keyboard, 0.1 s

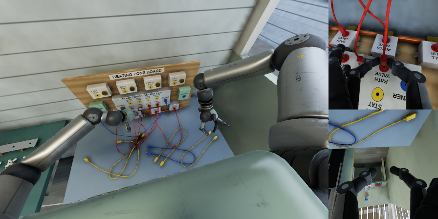R 269 588 275, 27 81 -52, 93 -8 36, 25, tips 0 -22 145, 23 102 129, 0 21 146, -23 101 130. L -215 613 414, 8 78 62, -98 19 -11, 8, tips 0 15 144, 23 -79 145, 0 -11 146, -23 -77 146. Base. Camera 775, 0 80 60, 100 0 0

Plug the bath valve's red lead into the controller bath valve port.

L> a1 w4 x8
